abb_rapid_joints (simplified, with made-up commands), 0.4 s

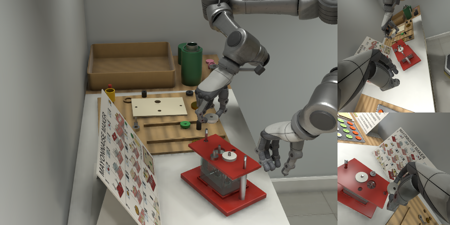R joints 61 68 -72 132 38 -76 84, 594 -217 195, 2 -2 -100, 100 3 2, 21, tips 15 24 122, 17 74 123, 7 49 68, -11 46 60. L joints 61 45 -39 99 94 -80 -29, 654 116 248, 0 1 -100, -6 100 1, 14, tips 16 -35 134, 25 -66 135, 6 -66 135, -11 -66 131. Torso joints 813. Base. Camera 1401 765 925, -49 -72 -49, -83 56 0
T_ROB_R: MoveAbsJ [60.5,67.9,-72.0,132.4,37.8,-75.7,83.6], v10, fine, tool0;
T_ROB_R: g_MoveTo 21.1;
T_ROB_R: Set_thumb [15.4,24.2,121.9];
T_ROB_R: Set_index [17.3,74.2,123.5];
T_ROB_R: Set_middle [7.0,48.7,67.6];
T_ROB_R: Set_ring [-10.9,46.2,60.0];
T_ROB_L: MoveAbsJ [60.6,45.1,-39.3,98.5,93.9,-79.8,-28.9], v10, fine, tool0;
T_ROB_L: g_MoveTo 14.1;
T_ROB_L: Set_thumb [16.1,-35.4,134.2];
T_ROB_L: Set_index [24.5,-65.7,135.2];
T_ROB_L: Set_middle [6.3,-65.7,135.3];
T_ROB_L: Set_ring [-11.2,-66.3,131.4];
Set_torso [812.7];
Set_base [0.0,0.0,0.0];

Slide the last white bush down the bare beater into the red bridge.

T_ROB_R: MoveAbsJ [63.6,57.7,-74.5,128.2,35.9,-81.7,87.5], v200, fine, tool0;
T_ROB_R: g_MoveTo 6.1;
T_ROB_R: Set_thumb [15.4,38.1,118.9];
T_ROB_R: Set_index [19.5,60.4,118.9];
T_ROB_R: Set_middle [7.0,47.9,67.8];
T_ROB_R: Set_ring [-10.9,46.2,59.9];
T_ROB_L: MoveAbsJ [60.6,45.1,-39.3,98.6,93.9,-79.8,-28.8], v10, fine, tool0;
T_ROB_L: g_MoveTo 14.2;
T_ROB_L: Set_thumb [15.8,-35.8,134.3];
T_ROB_L: Set_index [24.7,-65.8,135.0];
T_ROB_L: Set_middle [6.3,-65.5,135.4];
T_ROB_L: Set_ring [-11.3,-66.2,131.4];
